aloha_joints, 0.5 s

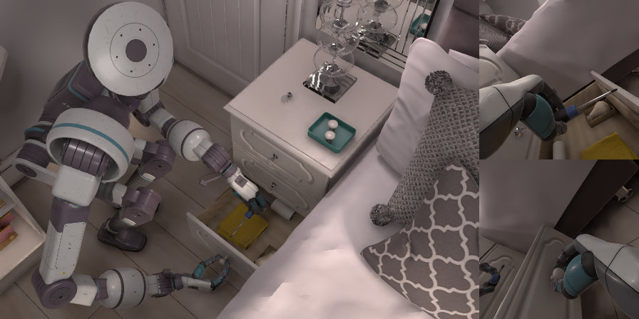R joints 26 38 -39 86 39 39 83, 492 -166 176, 46 89 0, 87 -45 -18, 21, tips 22 38 153, 34 80 155, 8 79 154. L joints 30 16 -28 128 -7 -52 9, 585 17 337, 32 -5 -95, -86 41 -31, 25, tips 21 -33 153, 33 -77 154, 9 -80 154. Torso joints 87. Base. Camera 793 -896 2018, -15 55 -82, 97 23 -3
[0.527, 0.284, -0.489, 2.235, -0.125, -0.912, 0.165, 0.21, 0.021, -0.033, 0.153, 0.033, -0.077, 0.154, 0.009, -0.080, 0.154, 0.454, 0.661, -0.689, 1.502, 0.673, 0.674, 1.451, 0.18, 0.022, 0.038, 0.153, 0.034, 0.080, 0.155, 0.008, 0.079, 0.154, 0.087, 0.000, 0.000, 0.000]

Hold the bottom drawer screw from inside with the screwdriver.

[0.535, 0.273, -0.472, 2.037, -0.092, -0.841, 0.178, 0.08, 0.025, -0.071, 0.138, 0.031, -0.060, 0.148, 0.008, -0.062, 0.146, 0.451, 0.665, -0.689, 1.501, 0.672, 0.680, 1.454, 0.05, 0.026, 0.073, 0.138, 0.030, 0.060, 0.148, 0.008, 0.061, 0.146, 0.087, 0.000, 0.000, 0.000]
